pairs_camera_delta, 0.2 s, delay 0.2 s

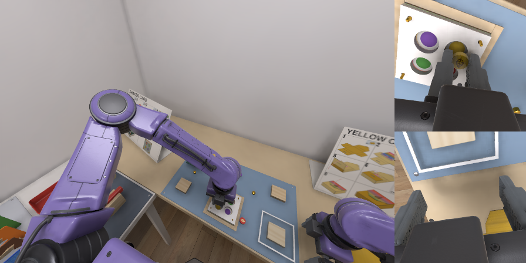R 350 350 409, 0 77 64, 47 -57 68, 94. L 83 278 521, 0 76 64, -95 -21 24, 20. Base. Camera 591, 0 -77 -64

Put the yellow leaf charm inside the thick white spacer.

R: position x=+0 y=+0 z=+0 | L: position x=+5 y=+16 z=+6 rotation rx=-0.2 ry=+5.0 rz=+3.7 grip=-4 | base forward=+0 left=+0 turn_left=+0.0
